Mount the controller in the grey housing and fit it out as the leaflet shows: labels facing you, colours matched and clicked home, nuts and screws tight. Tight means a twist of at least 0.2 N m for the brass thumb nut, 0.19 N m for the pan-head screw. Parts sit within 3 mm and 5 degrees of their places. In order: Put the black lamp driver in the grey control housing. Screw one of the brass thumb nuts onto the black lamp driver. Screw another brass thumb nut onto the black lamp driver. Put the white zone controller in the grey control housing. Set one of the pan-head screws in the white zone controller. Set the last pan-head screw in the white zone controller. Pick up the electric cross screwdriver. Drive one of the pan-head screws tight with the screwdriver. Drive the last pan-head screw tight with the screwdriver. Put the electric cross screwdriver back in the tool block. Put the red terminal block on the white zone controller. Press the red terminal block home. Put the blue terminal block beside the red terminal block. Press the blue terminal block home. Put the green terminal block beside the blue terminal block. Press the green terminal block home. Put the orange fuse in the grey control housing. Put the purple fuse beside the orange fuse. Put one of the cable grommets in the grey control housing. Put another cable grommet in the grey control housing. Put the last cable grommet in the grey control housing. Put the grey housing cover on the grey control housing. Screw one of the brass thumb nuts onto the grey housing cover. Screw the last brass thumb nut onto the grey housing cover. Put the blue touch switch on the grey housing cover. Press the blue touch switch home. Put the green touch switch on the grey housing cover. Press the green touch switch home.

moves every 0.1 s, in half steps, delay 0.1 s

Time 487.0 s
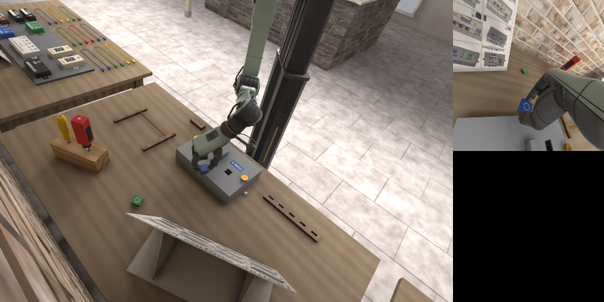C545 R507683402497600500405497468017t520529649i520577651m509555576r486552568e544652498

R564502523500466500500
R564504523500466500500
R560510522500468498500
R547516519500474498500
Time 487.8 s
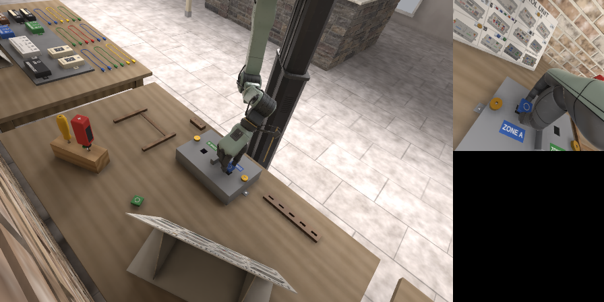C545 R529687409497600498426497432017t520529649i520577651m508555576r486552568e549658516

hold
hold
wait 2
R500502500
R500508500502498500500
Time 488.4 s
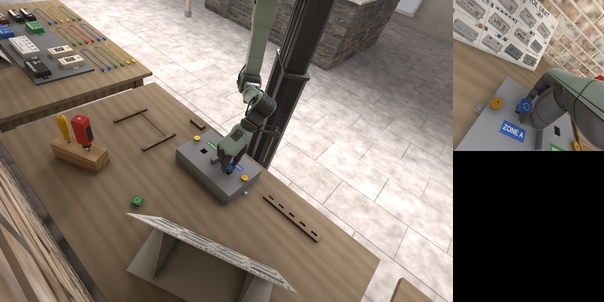C545 R529687409497600498426497432017t520529649i520577651m509555576r486552568e549658516

R500510500
R500510500
R500510500
R500510500
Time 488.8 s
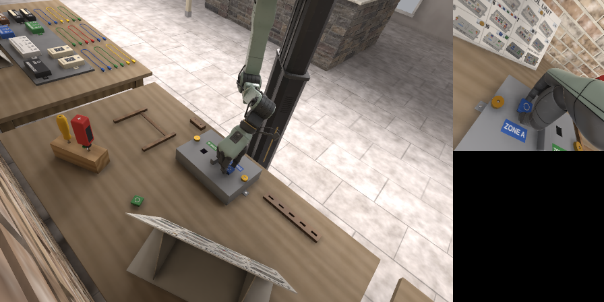C545 R529689409498600499427498432017t520529649i520577651m508555576r486552568e549658516

R500512500
hold
R500500500
R500500500
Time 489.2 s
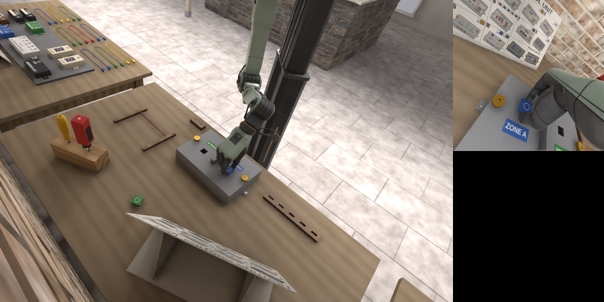C545 R530690409498600499427498432017t520530649i520577651m509555576r486552568e549658516

hold
hold
hold
hold
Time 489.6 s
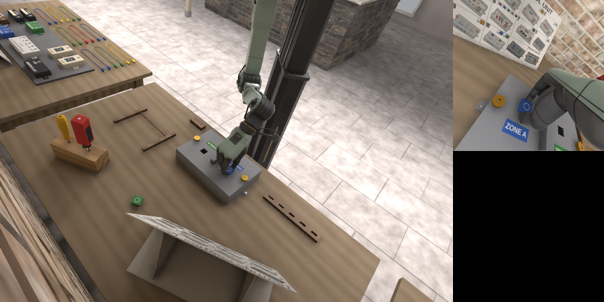C545 R530690409498600499427498432017t520530649i520577651m508555576r486552568e549658516

Rt501511498i502488497
Rt500504499i500496499
Rt500499500i500501500
hold
Rt500499500
Rt500499500i500500499
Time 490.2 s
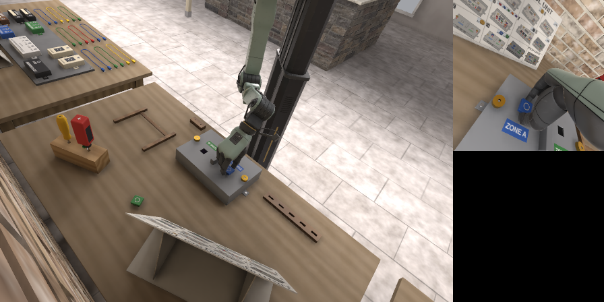C545 R530690409498600499427498432019t520528649i520579651m508555576r486552568e549658516

Rt500497500i499502500
Rt500493500i499508499m500498503r500498503
Rt500492500i499509499m500499504r501497507
Rt500493500i500506499m500498509r501497508
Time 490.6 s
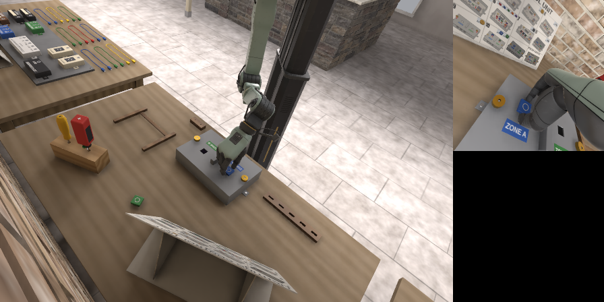C545 R530690409498600499427498432023t520526649i520582650m509554576r486552568e549658516

Ri500501500m499499509r500499507
R500496500t499497500m499500507r500500505
R500492500502500500500t499499500m500501505
R500486500504500497500t500502500m500500503r500500502
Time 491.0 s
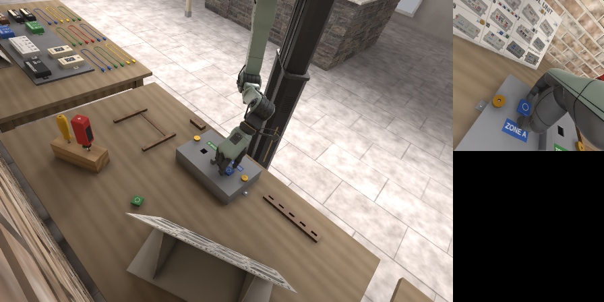C545 R530690409498600499427498432031t520519648i520587650m508552586r486549578e549658516

R500480502507500492500t500505500m500500502
R513480514511500485500t500505500
R523482524515500483500t500505500
R523490524510500490500
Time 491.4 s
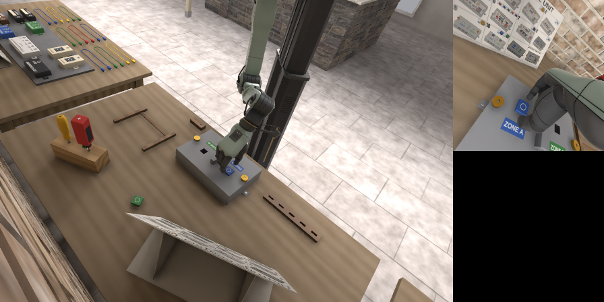C545 R531686411504600504427506432028t519522649i520587650m508552589r486549579e548658513

R518502519
R511510512
R503512504
R500516500
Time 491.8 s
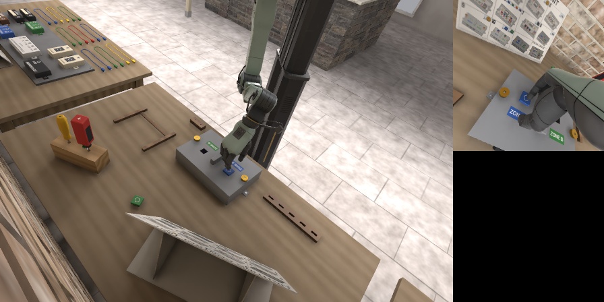C545 R535686415508599508427512432025t520525649i520587650m508552589r486549579e549658514

R500516500
R500520502502500498500
R502524502
Ri500502501
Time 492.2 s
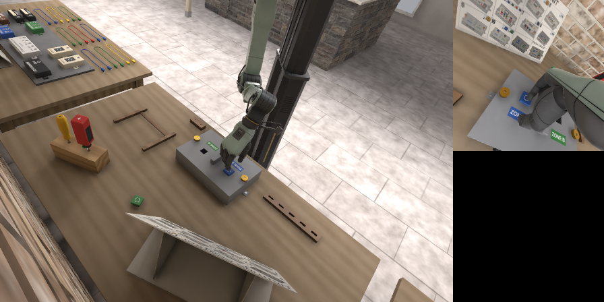C545 R535687414508599507427511432024t520525649i520585649m508552589r486549579e548658514

Ri500503501
R503512504i500504502
R503500504
R502492502i500504501
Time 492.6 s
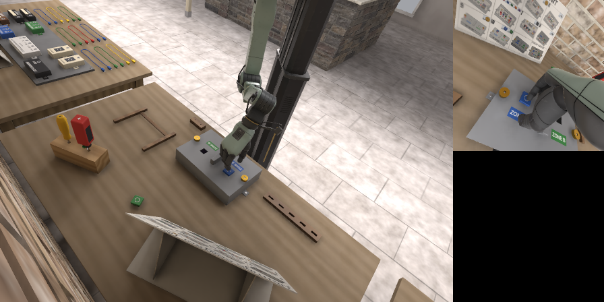C545 R535687415508599507427510432024t520526649i520585649m508552589r486549579e548658515

R500488500
R500490500i499500500
R500494500i500498499
hold
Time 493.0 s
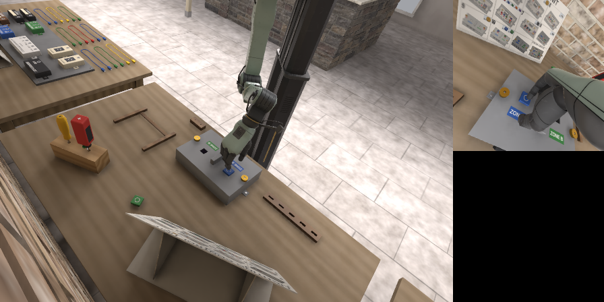C545 R535685415509599508427512432026t520526649i520589651m508552589r486549579e548658513

hold
R470494486498494500500t500498500i500502500
R441490472496490501500t500497500i500503500
R420492462496488503500
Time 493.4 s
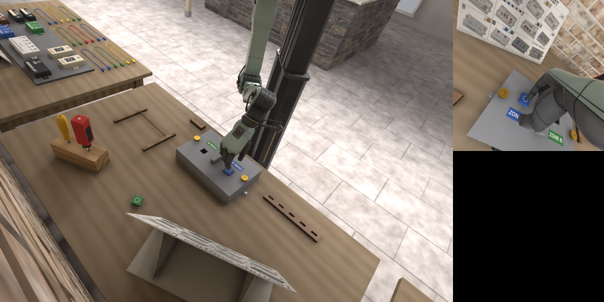C545 R533684414509599508429512431025t520525649i520587650m508552589r486549579e548657512

R409498456496484503500i499501500
R404500453495484503500
R404500453493484504500
R405500455493484504500
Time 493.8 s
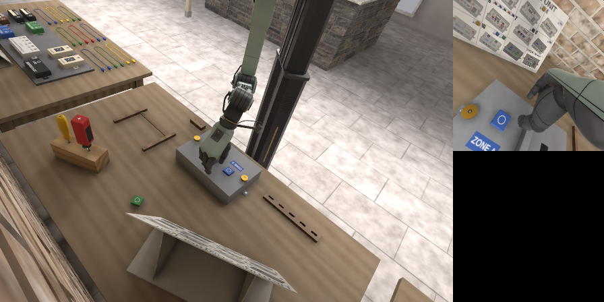C545 R513684404507600507437509423029t520523649i519590650m508552589r486549579e541655505

R402498453495484503500
R402498453495484503500
R402500453493484504500
R404500453493486504500
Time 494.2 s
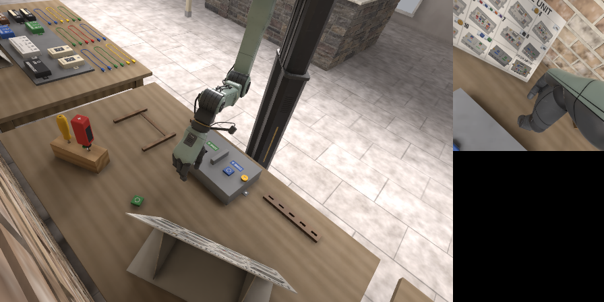C545 R492683394504600504447506415029t520523649i519590650m508552589r486549579e531650496

R404500453493486504500
R404500453493484506500
R405504455495484505500
R416514460495486505500
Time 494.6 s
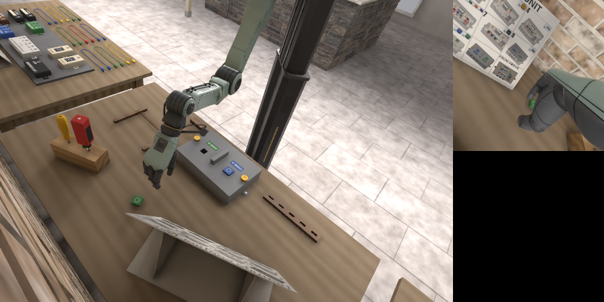C545 R470684383502600501458502409029t520523649i519590650m508552589r486549579e519641486

R429522466495488503500
R445530473495492503500
R463540481496494503500
R482540492
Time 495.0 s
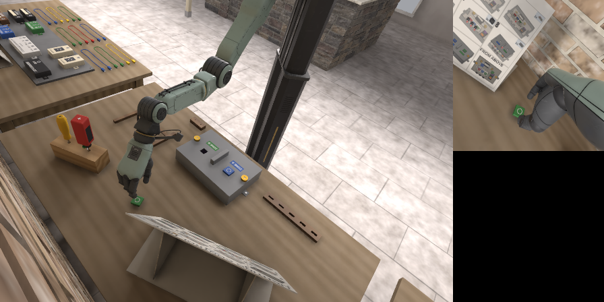C545 R454688376500600499466499406029t520523649i519590650m508552589r486549579e507629478

R495520497
hold
hold
hold
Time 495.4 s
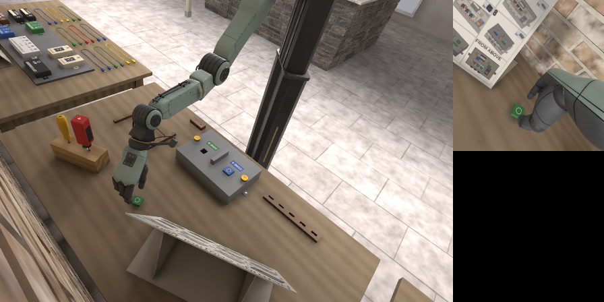C545 R451693374500600498468498405029t520523649i519590650m508552589r486549579e505626476

R500502500
hold
hold
hold
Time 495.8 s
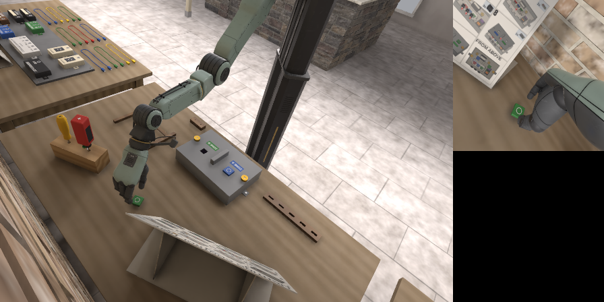C545 R451694374500600498468498405029t520523649i519590650m508552589r486549579e505626476

R500518502
R500536502498498500500
R500538500
R500532500
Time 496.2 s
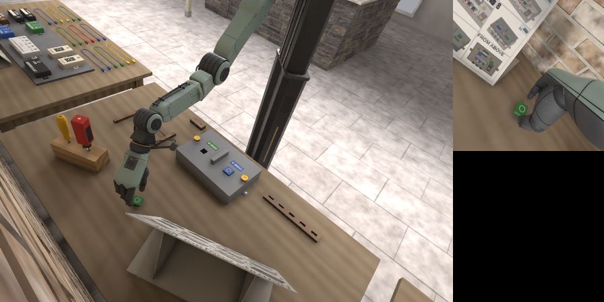C545 R451699375500600497469497405029t520523649i519590650m508552589r486549579e505626476

R500524500
R500518500
R500510500
hold
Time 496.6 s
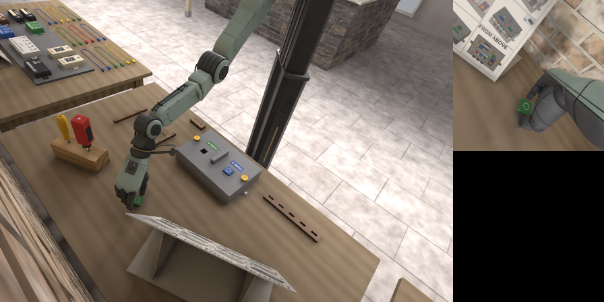C545 R451704375499600497469497405029t520523649i519590650m508552589r486549579e503624474

hold
Rt500502500i500499500
Rt500505500i500496500
hold
Rt500504500i500496500
Rt500504500i501496500
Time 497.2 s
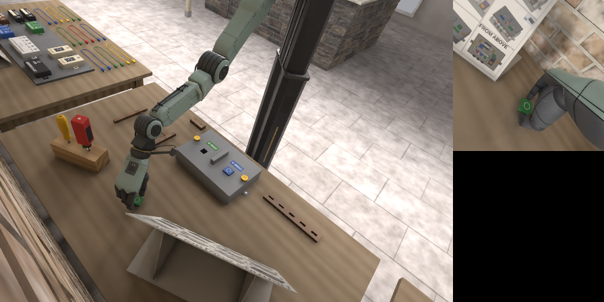C545 R451704375499600497469497405024t520527649i519587650m508552589r486549579e503624474

Ri501496500
Rt499503500i500496500
Rt500504500i500496500
Ri500496500
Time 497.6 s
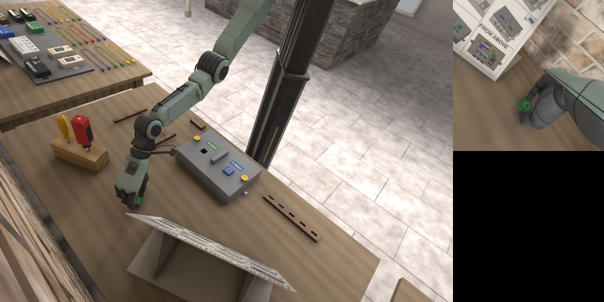C545 R451704375499600497468497405018t519530649i520583650m508552589r486549579e503624474

Rt501500500i500499500
Rt500505499i500495499m500500499r500500499
Rt500510497i501490497m500500496r500500496
Rt501514497i502487497
Rm500500496r500500496
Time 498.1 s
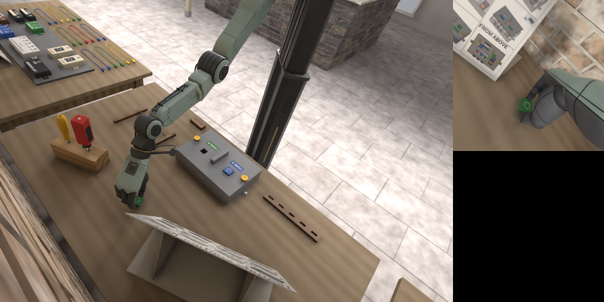C545 R451704375499600497468497405015t519532648i520581650m508552588r486549578e503624474

Rt501513497i502487497m500500496r500500497
Rm500500496r500500497
Rm500500496r500501497
R500494500m500500496r500501497
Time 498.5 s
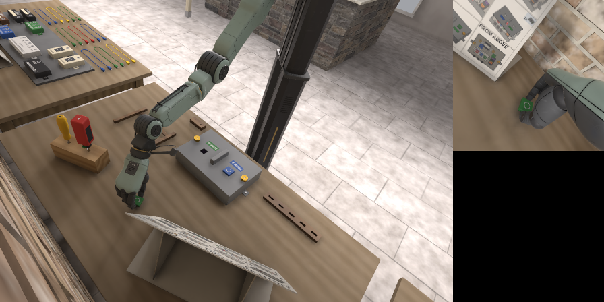C545 R451704375499600497468497405014t519533648i521581650m508552583r486549573e503624474

R500464500
R503436504m500500497r500501497
R511432512502502500500
R519442521502504500500m500501498r500501498
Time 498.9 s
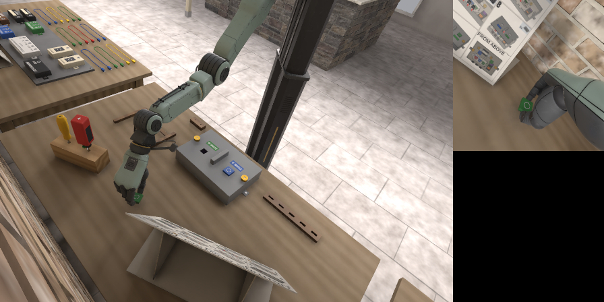C545 R451697375499600497468497405014t519533648i520581650m508552578r486550570e505627477

R522448526500506500500
R530462537502508500500
R541476549502512500500
R550484555502514500500
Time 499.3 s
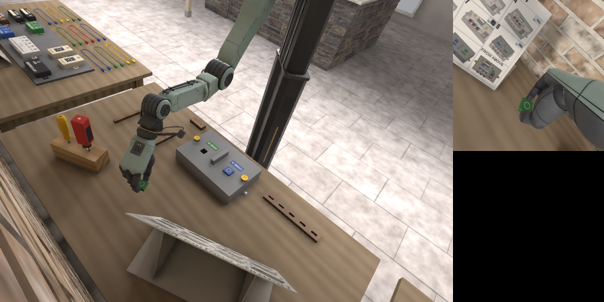C545 R456685380499600497464497407015t519533648i520581650m508553576r486551568e511636484

R558490563502514498500
R564496572502516498500
R568502578502518500500
R569502577502520500500
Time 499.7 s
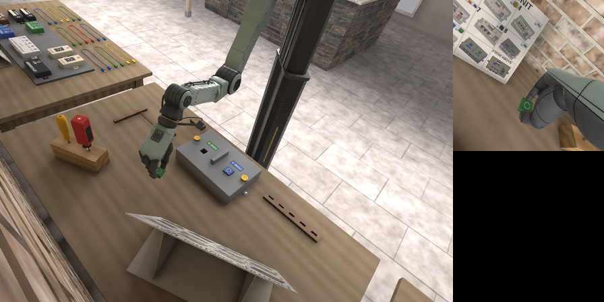C545 R469683394499600497453497412015t519533648i520581650m508553576r486551568e522648497

R570502579502520500500
R570502579502518498500
R570502579504518497500
R570504579504520499500
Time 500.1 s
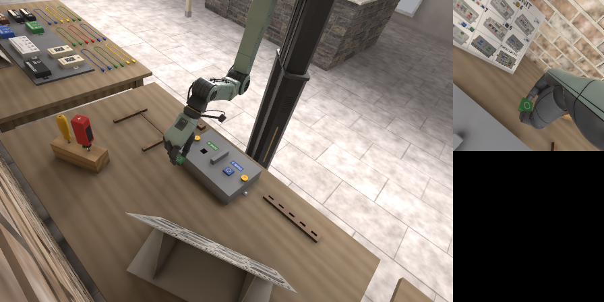C545 R484683411498600496441496419015t519533648i520581650m508553576r486551568e535657513

R569506577502518500500
R565510574502518500500
R551516559502514500500
R535522540502510498500
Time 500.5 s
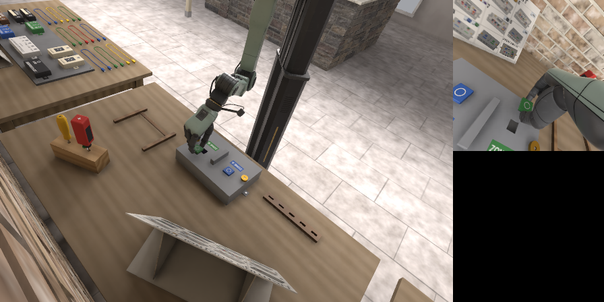C545 R500684428497600497430496429015t519533648i520581650m508553576r486551568e545661530

R519518521
hold
hold
hold
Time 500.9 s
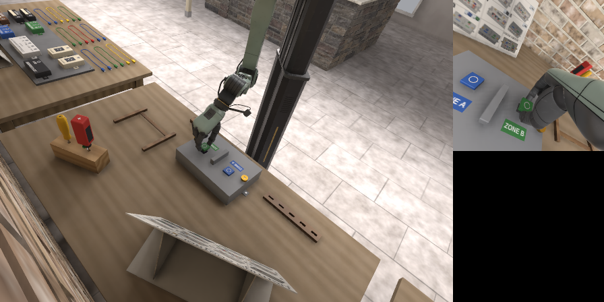C545 R505687434498600497427497432015t519533648i520581650m508553576r486551568e547661536

hold
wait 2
R500502500
R502506502502500502500
R502510502
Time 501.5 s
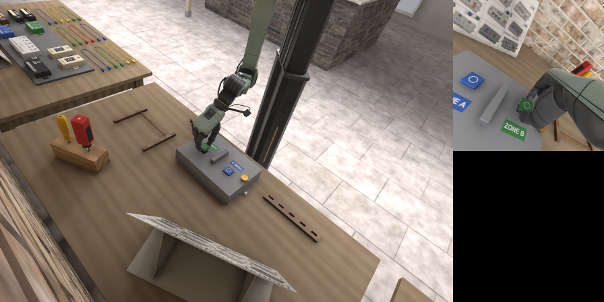C545 R505687434498600498427497432015t519533648i520581650m508553576r486551568e547661536

R500512500
R500512500
R500510500
R500510500
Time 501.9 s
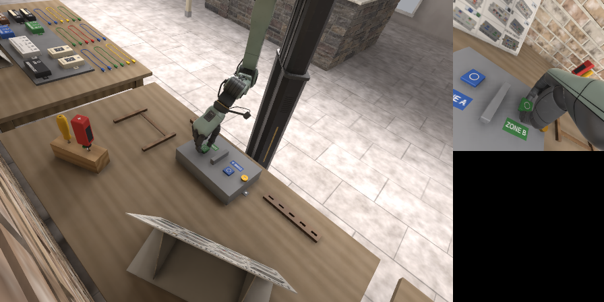C545 R505689434498600499427498432015t519533648i520581650m508553576r486551568e547661537

R500508502
R500506502
R500500500
hold
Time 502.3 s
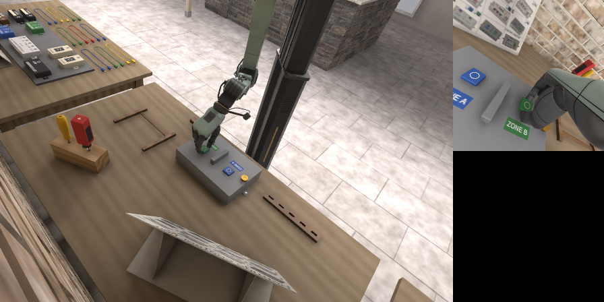C545 R505690434498600499427497432015t519533648i520581650m508553576r486551568e547661537

hold
hold
hold
hold
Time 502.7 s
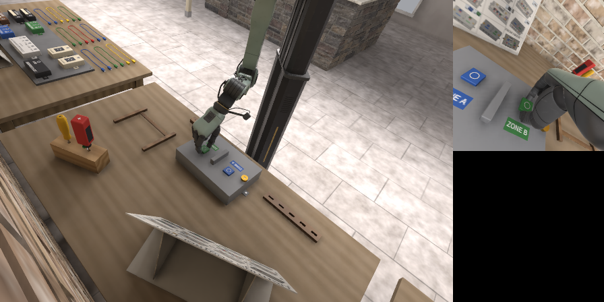C545 R505690434498600499427498432015t519533648i520581650m508553576r486551568e547661537

Ri502487497m500501499r500501499
Rt501506499i501494499
Rt500499500i499500500m500499500r500499500
Ri500501500m500499501r500499501
Rt500499500
Rt500499500i500501500
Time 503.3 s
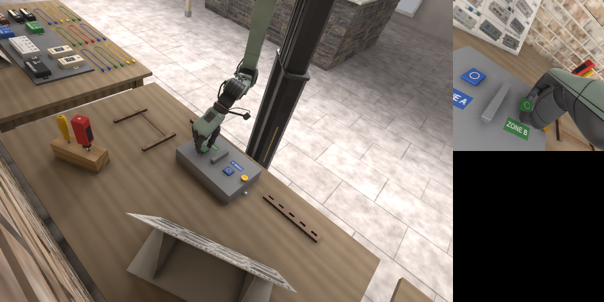C545 R505690434498600499427498432017t519532648i520582650m508553576r486551568e547661537

Rt500498500
Rt500495500i500504500
Rt500495500
Rt500495500i500502500
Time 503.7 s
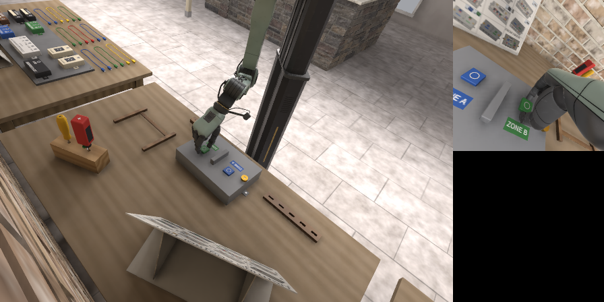C545 R505690434498600499427498432019t519530648i520584650m508553577r486551568e547661537

Ri500499500
R500498500
R500496500
R500490500502500500500m500500503r500499503
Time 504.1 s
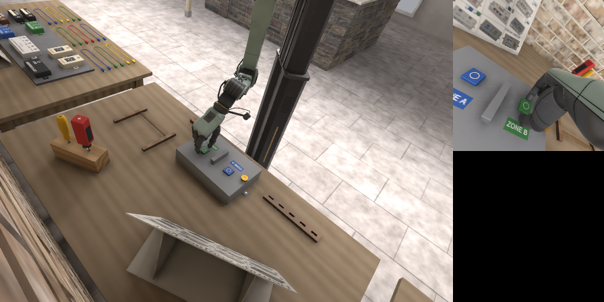C545 R505690434498600499427498432024t519526648i520585650m508553577r486551568e547661537

R500482500505500495500i499501500m500500507r500499506
R506478507510500488500m500498509r500498508
R516478517515500483500m500499508r500499507
R521488522513500485500m500500503r500499505
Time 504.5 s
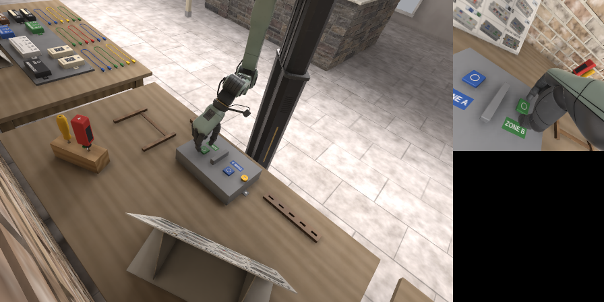C545 R506687435502600503427503432025t519525648i520586650m508552583r486549574e546661533

R520498518m500500503
R513506512m500501503r500500502
R505510505
R500514502
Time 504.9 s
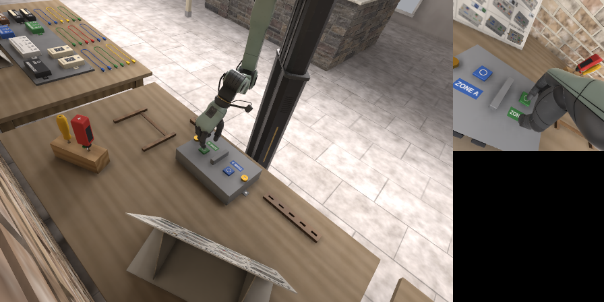C545 R510686439509599508427512433024t519525648i519586650m508552588r486548579e546661533

R500516500
R500520500i500501500
R502524502
Ri499504501
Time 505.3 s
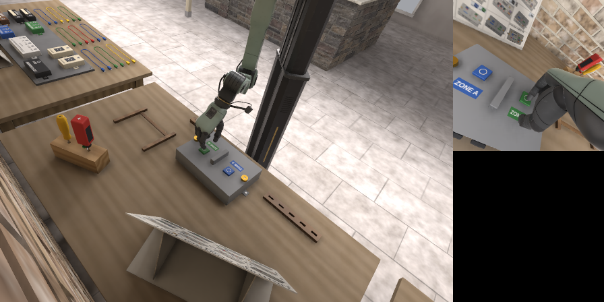C545 R509687438508599507427511433024t519525648i520584649m508553589r486549580e546661534

R505522503
R504516501505500497500i499505501
R504506501i499506501
R502496502
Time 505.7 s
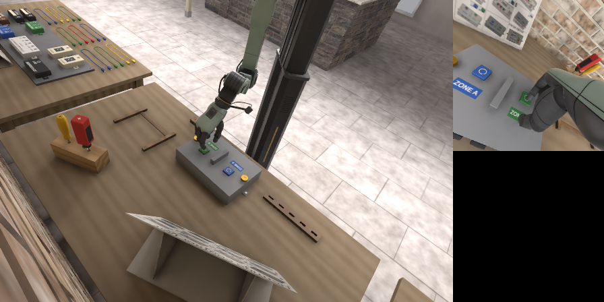C545 R510687438507600506427510433024t519525648i520584649m508553589r486549580e547661534

R500488500
R500488500i500502501
R500492502i500498500
hold
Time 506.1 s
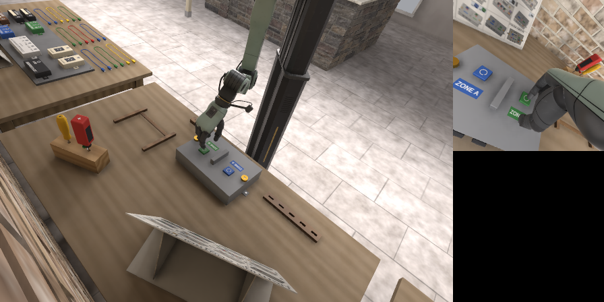C545 R510685439509599508427512433027t519525648i519590650m508553589r486549580e546661533

hold
R500496500t500499501i500499500
R504478507498500502500t500496501i500504500
R510456516497500505500t500492500i500507500
